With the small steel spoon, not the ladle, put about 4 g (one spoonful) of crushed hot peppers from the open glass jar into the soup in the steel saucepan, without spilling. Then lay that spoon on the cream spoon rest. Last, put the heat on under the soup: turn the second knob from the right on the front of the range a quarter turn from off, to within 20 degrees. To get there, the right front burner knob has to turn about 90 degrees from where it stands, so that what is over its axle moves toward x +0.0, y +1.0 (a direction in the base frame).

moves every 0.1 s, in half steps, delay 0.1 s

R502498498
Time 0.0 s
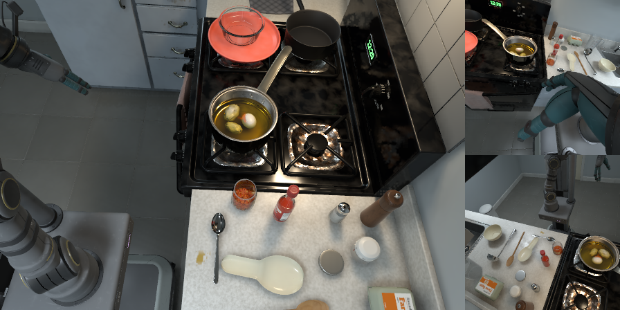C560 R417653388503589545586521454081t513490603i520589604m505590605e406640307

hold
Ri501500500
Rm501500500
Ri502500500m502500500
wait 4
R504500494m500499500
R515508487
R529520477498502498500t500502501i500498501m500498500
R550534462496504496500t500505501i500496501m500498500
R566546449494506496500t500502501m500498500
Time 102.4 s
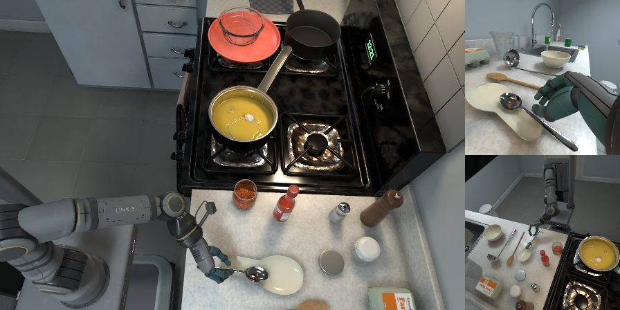C560 R514716295569572494506486401007t513531603i520551605m506550604e413655297

R536538497t500497501i500501500
R534534495m500502501e548508506
R532524495e533508519
R528512499e519506523
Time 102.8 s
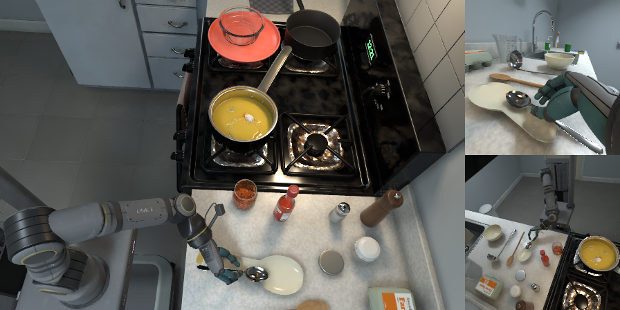C560 R520723295571569489504480402013t513527604i520552605m506552605e424656296

R526502499
R524500501500498500500
R526500503
R528502507
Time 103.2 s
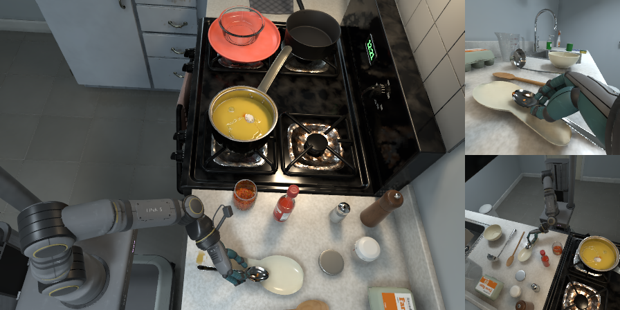C560 R525724295571569489504480402013t513526605i520552605m506553605e427657299

R532502505
R532502503
R532502501500502500500
R532502499500504500500
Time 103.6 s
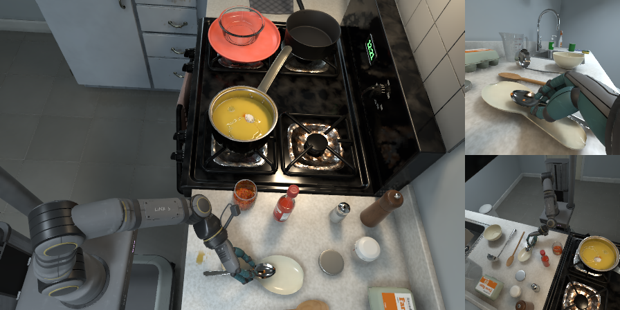C560 R530724296571569490505480402013t513527605i520552605m506553605e431658300

R532500497
R530500495500504500500
R526498495500504500500t499498500i500501500
R512490498m500501500
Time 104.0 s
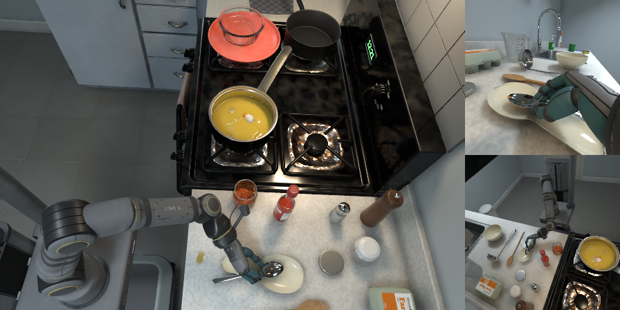C560 R535724296571570488503480402013t513527604i520552605m506553605e436660302

R494478502t499497500i500502500m500503500
R472456509t500497500i500503500m500503500
R459440512
R457438514t500497500i500504500m500503500
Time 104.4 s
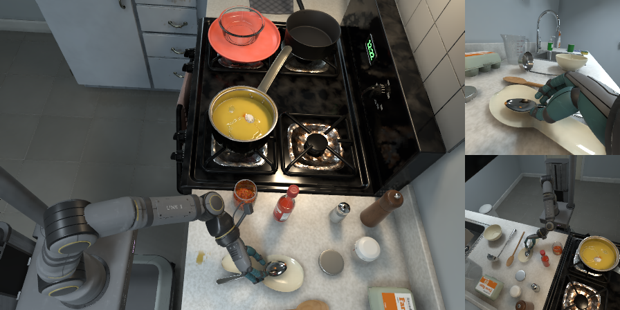C560 R535721296571569487502480402018t512524605i520554605m506555605e435660301

R464446511500502500500
R478466507
hold
hold
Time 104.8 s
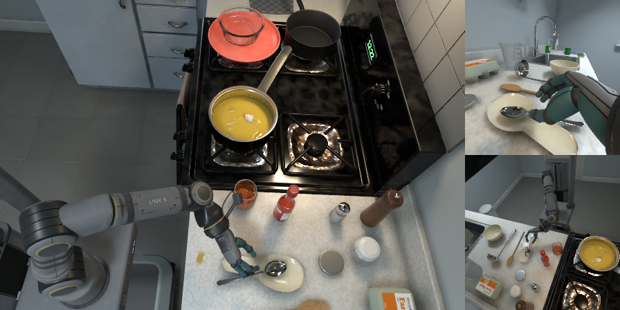C560 R528712298571569487501480402024t512521605i520558605m506558606e427657299

hold
hold
hold
hold
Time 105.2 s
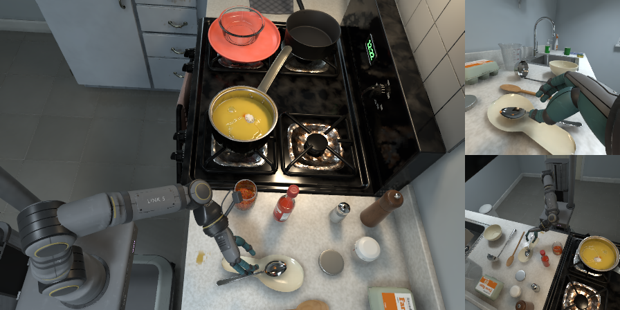C560 R528711299571569487501480402024t512521605i520558605m506558606e427657299

hold
hold
hold
hold
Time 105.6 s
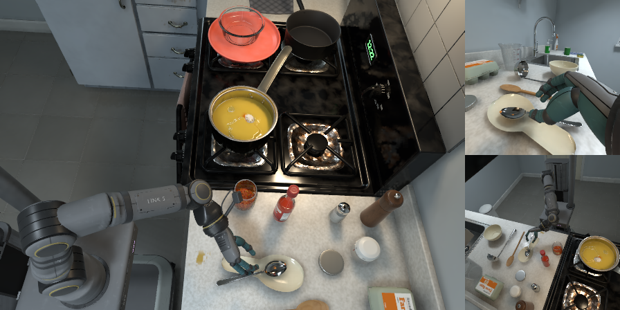C560 R528711298571569487501480402024t512521605i520558605m506558606e427657299

hold
hold
hold
hold
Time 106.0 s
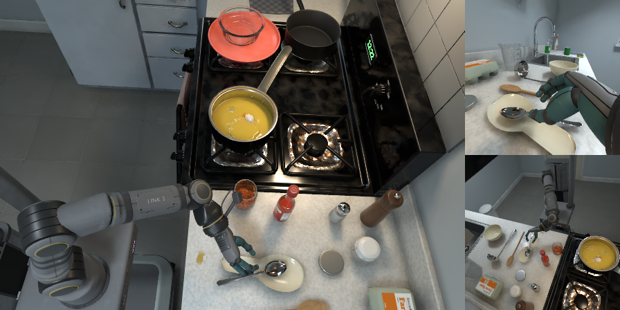C560 R528711298571569487501480402024t512521605i520558605m506558606e427657299

hold
hold
hold
hold
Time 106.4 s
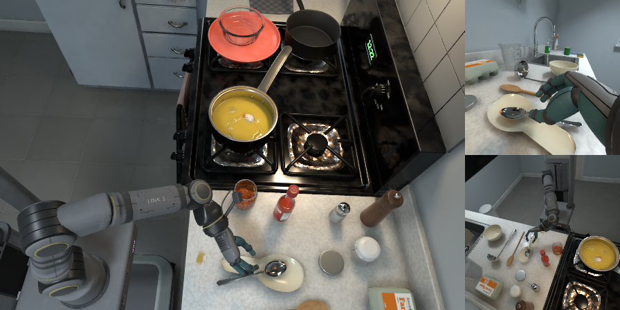C560 R528711298571569487501480402024t512521605i520558605m506558606e427657299

hold
hold
hold
hold
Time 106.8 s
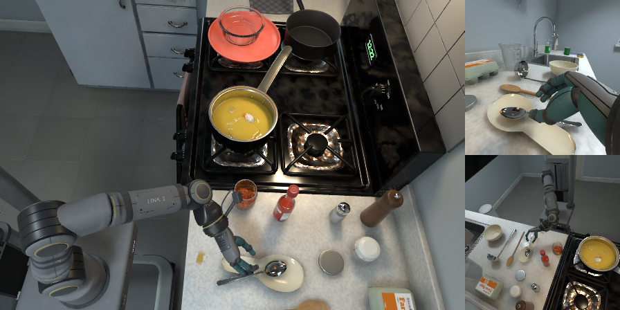C560 R528711298571569487501480402024t512521605i520558605m506558606e427657299

hold
hold
hold
hold
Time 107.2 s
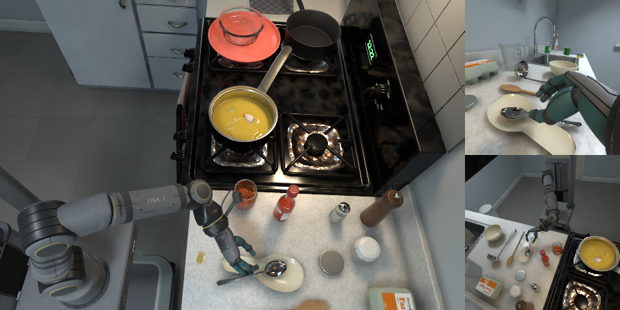C560 R528711298571569487501480402024t512521605i520558605m506558606e427657299

hold
hold
hold
hold
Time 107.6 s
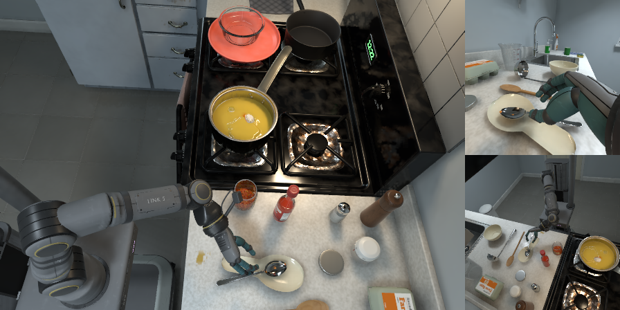C560 R528711298571569487501480402024t512521605i520558605m506558606e427657299

hold
hold
hold
hold
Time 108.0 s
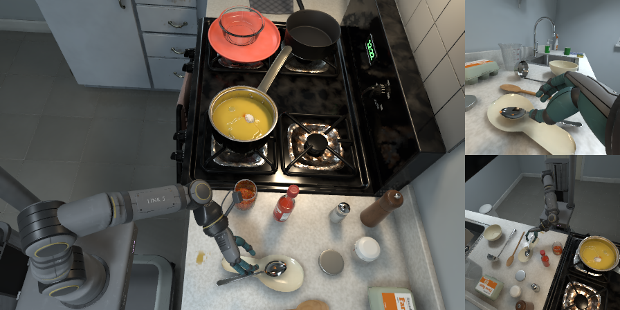C560 R528711298571569487501480402024t512521605i520558605m506558606e427657299

hold
hold
hold
hold
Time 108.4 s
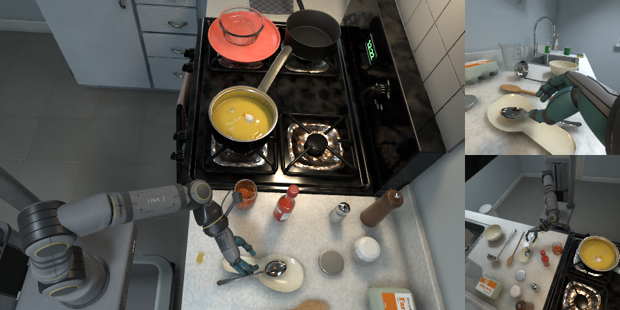C560 R528711298571569487501480402024t512521605i520558605m506558606e427657299

hold
hold
hold
hold
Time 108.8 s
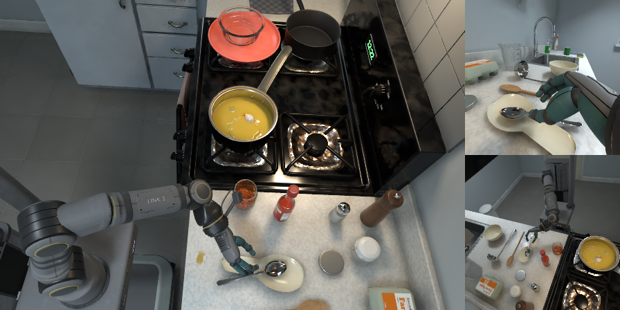C560 R528711298571569487501480402024t512521605i520558605m506558606e427657299

hold
hold
hold
hold
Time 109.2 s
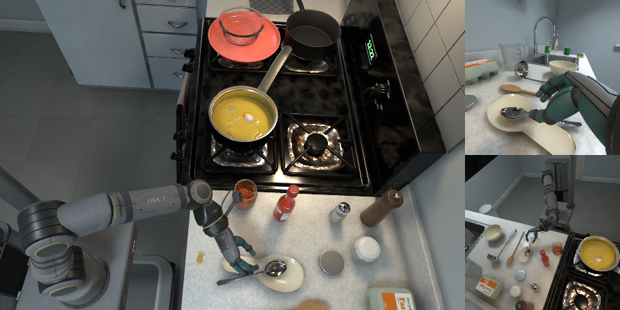C560 R528711298571569487501480402024t512521605i520558605m506558606e427657299

hold
hold
hold
hold
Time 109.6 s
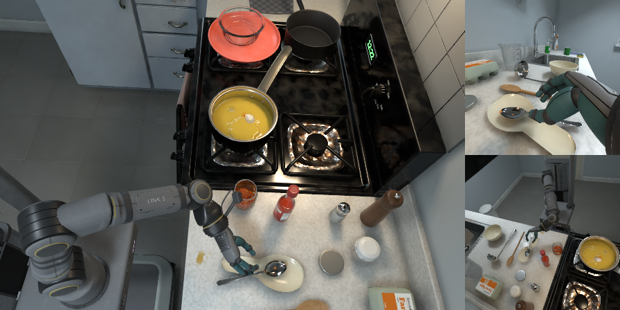C560 R528711298571569487501480402024t512521605i520558605m506558606e427657299

hold
hold
hold
hold
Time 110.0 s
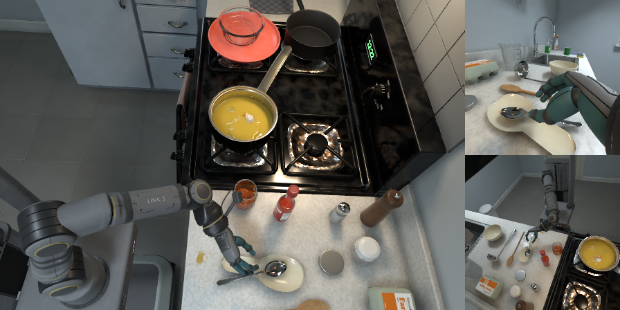C560 R528711298571569487501480402024t512521605i520558605m506558606e427657299

hold
hold
hold
hold
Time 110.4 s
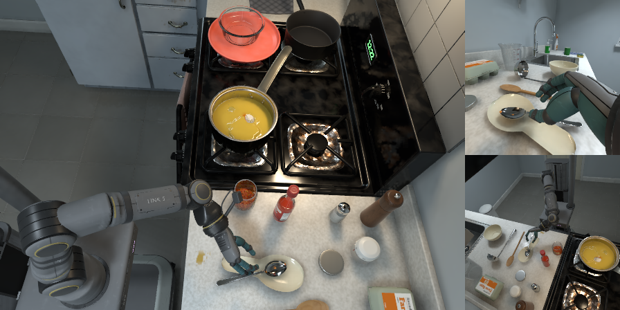C560 R528711298571569487501480402024t512521605i520558605m506558606e427657299

hold
hold
hold
hold
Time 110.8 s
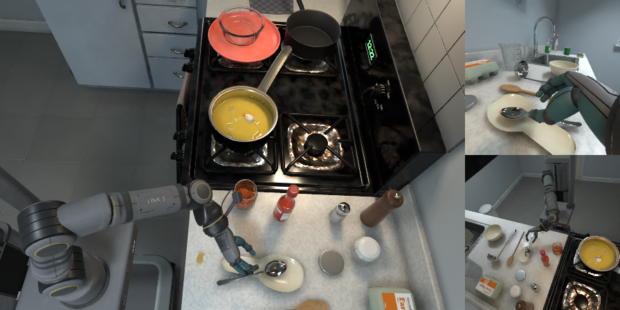C560 R528711298571569487501480402024t512521605i520558605m506558606e427657299

hold
hold
hold
hold
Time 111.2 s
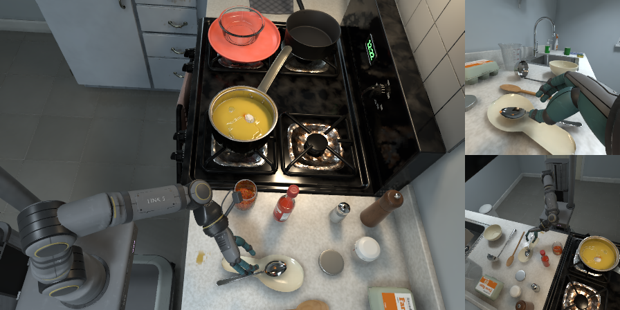C560 R528711298571569487501480402024t512521605i520558605m506558606e427657299

hold
hold
hold
hold
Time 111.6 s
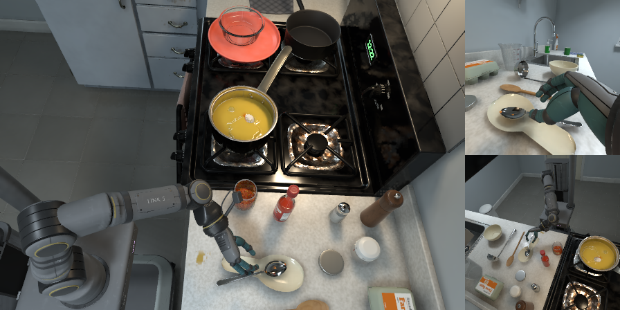C560 R528711298571569487501480402024t512521605i520558605m506558606e427657299

hold
hold
hold
hold
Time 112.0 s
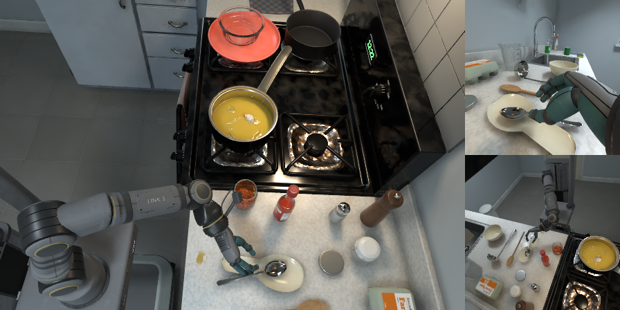C560 R528711298571569487501480402024t512521605i520558605m506558606e427657299

hold
hold
hold
hold
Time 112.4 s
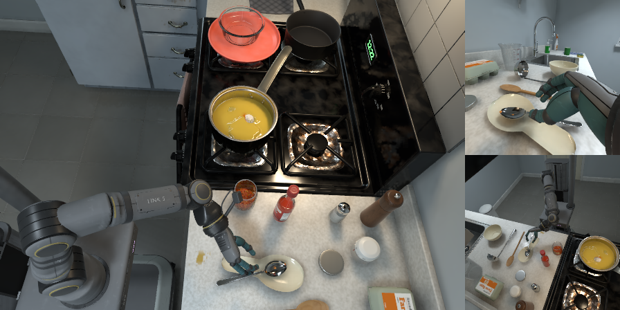C560 R528711298571569487501480402024t512521605i520558605m506558606e427657299

hold
hold
hold
hold
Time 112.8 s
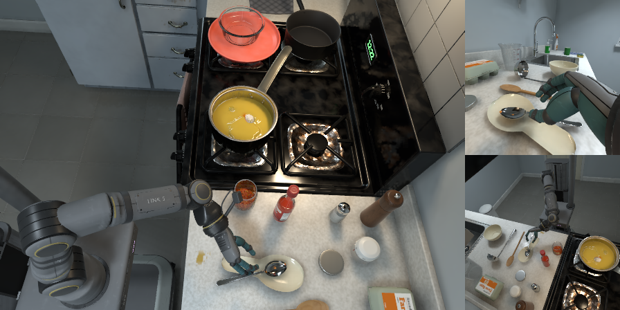C560 R528711298571569487501480402024t512521605i520558605m506558606e427657299

hold
hold
hold
hold
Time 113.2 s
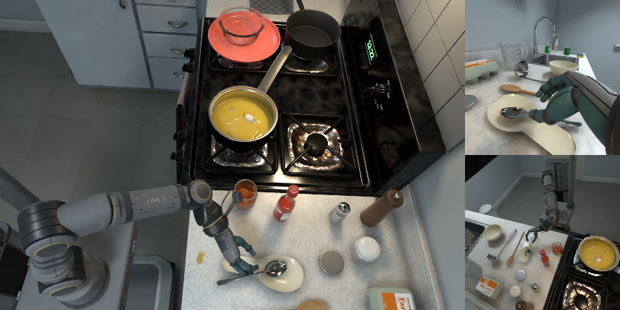C560 R528711298571569487501480402024t512521605i520558605m506558606e427657299

hold
hold
hold
hold
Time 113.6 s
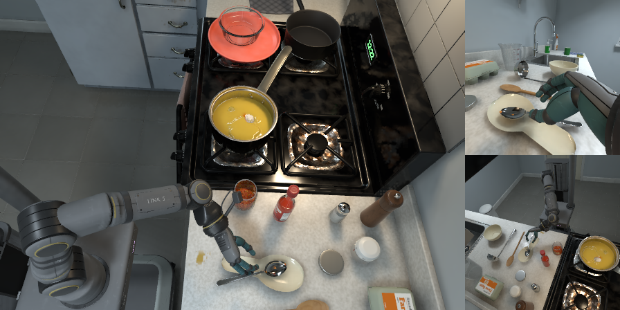C560 R528711298571569487501480402024t512521605i520558605m506558606e427657299

hold
hold
hold
hold
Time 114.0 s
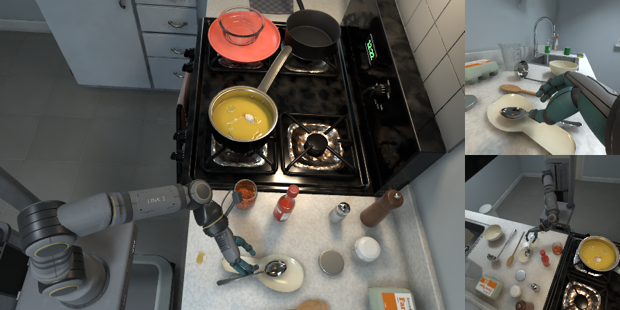C560 R528711298571569487501480402024t512521605i520558605m506558606e427657299

hold
hold
hold
hold
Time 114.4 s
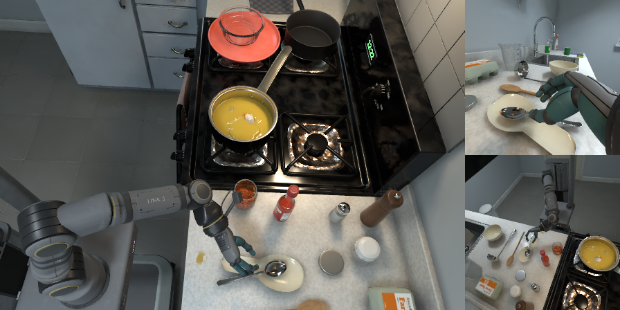C560 R528711298571569487501480402024t512521605i520558605m506558606e427657299

hold
hold
hold
hold
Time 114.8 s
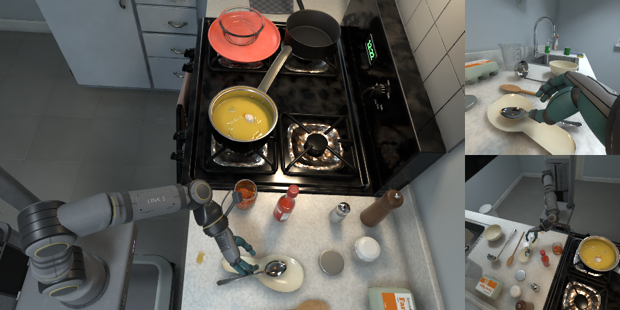C560 R528711298571569487501480402024t512521605i520558605m506558606e427657299

hold
hold
hold
hold
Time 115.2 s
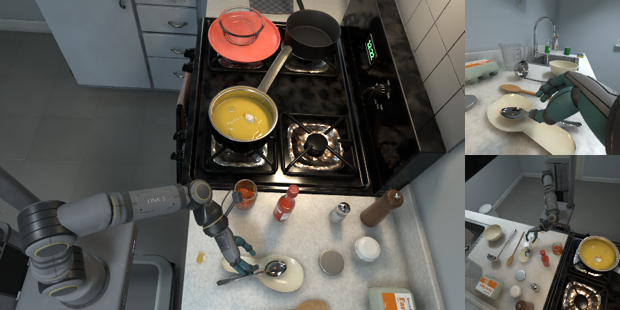C560 R528711298571569487501480402024t512521605i520558605m506558606e427657299

hold
hold
hold
hold
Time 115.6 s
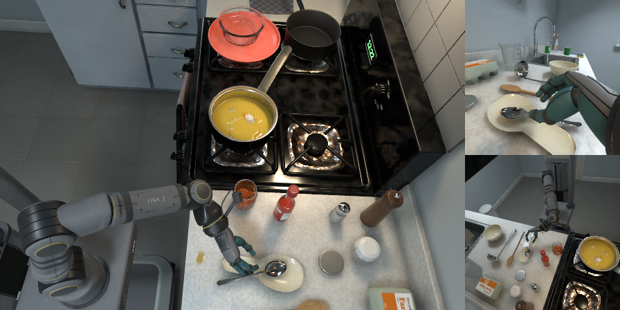C560 R528711298571569487501480402024t512521605i520558605m506558606e427657299

hold
hold
hold
hold
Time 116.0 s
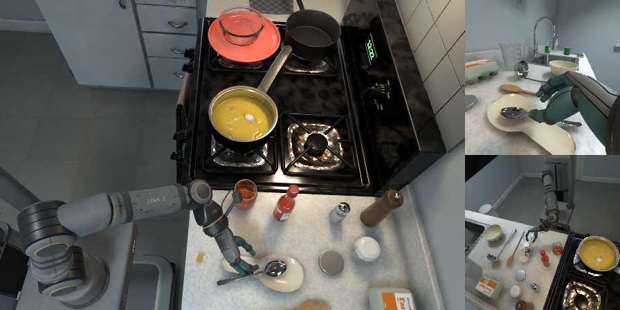C560 R528711298571569487501480402024t512521605i520558605m506558606e427657299

hold
hold
hold
hold
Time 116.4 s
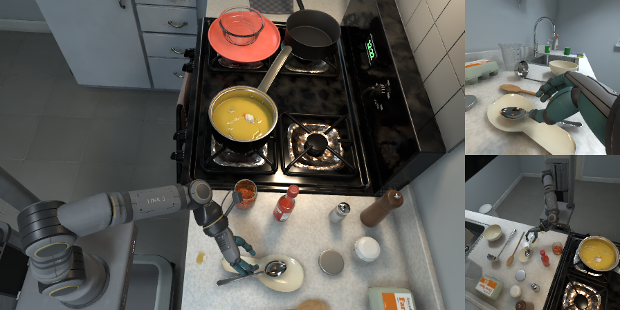C560 R528711298571569487501480402024t512521605i520558605m506558606e427657299

hold
hold
hold
hold
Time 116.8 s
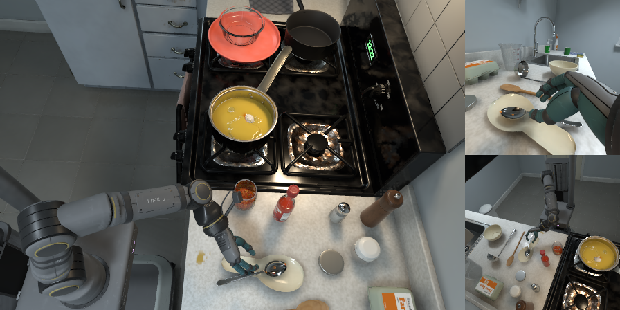C560 R528711298571569487501480402024t512521605i520558605m506558606e427657299

hold
hold
hold
R494498506506498502500t501499500m500501500
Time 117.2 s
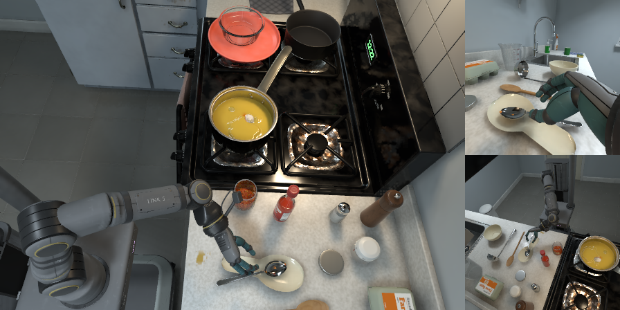C560 R528711298571569487501480402024t512521605i520558605m506558606e427657299

R487496514514496507500t501497500i500502500m500502500
R477492527526494511500
R469490535533492515500t500498500m500502500
R462488543537490517500t500498500i500502500m500502500
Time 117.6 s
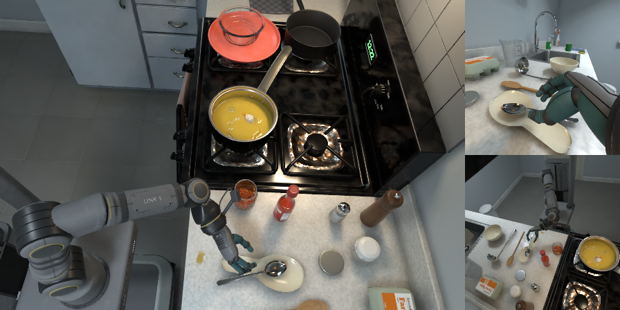C560 R526711301569572493503487401028t513519604i520560605m506559606e424656298

R460488544539490518500t500498500i500502500m500503500
R460488546541490518500t500497500i500503500
R460490548541490518500m500502500
R460490546541490520500t500497500i500503500m500502500
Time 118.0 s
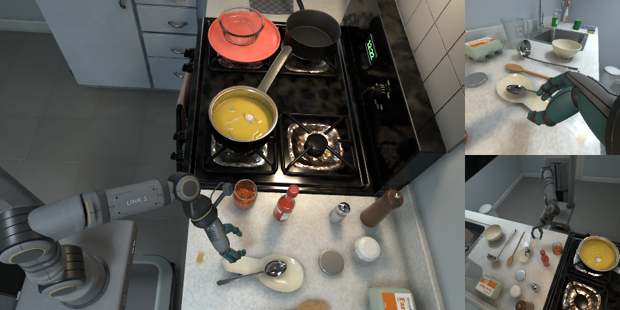C560 R519709309561578514509511401032t513517604i520562605m506562606e417655296

R460490546541490520500m500502500
R462490547541490520500t500497500i500503500m500503500
R462490547541488520500
R460490546541488520500t500497500i500503500m500503500
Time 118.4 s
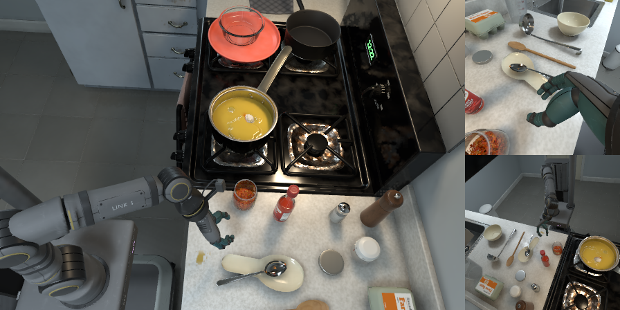C560 R512708319551578537512536407038t513514604i520565605m506565606e412655293

R460490546541488520500i500502500
R460492546541490520500t500497500i500503500m500503500
R460494548541490520500i500502500
R460494546541490520500t500497500i500503500m500503500
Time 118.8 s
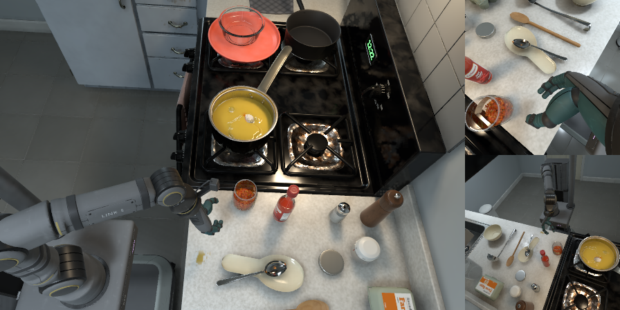C560 R504706328539571558513559420044t513511604i520568605m506568606e408655292

R460492548541490518500
R462492547541490518500t500497500i500503500m500503500
R462494549541490520500
R460494548541488520500t500497500i500503500m500503500
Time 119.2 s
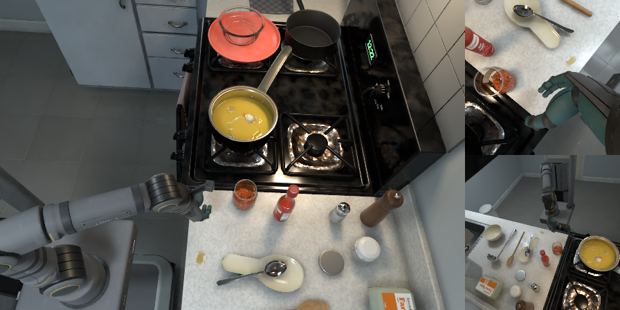C560 R497704337528558576509578438049t512509604i520571605m506571606e406655290

R460494548541488520500i500502500
R460494548541490518500t500497500i500502500m500503500
R460496550541492518500t500497500i500502500
R460502556537500515500i500502500
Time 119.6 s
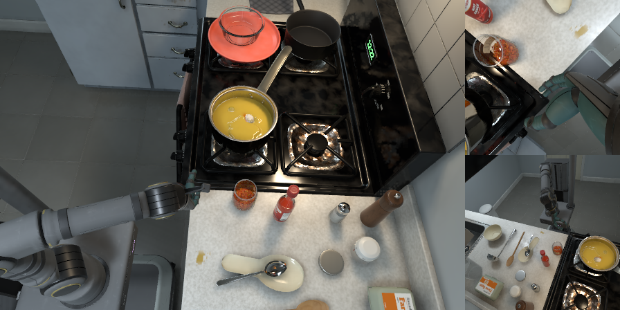C560 R489703347517540590503591459055t512506605i520573605m506574606e404655288

R462510563536508511500
R461520573530520507500
R461528579526530503500
R461532585522536501500
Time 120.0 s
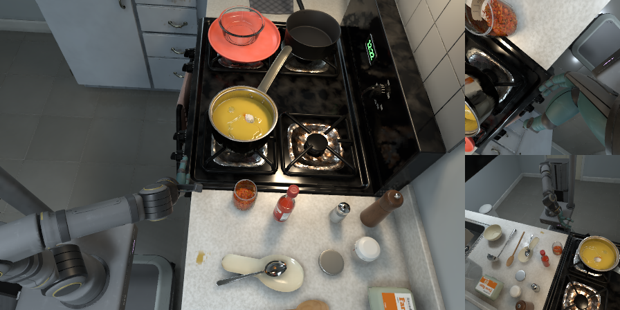C560 R482703358518520596495598480059t512504605i520575605m506575606e402655287

R463536587522540501500
R463536587522540501500
R461536587522540501500
R461536587522540501500
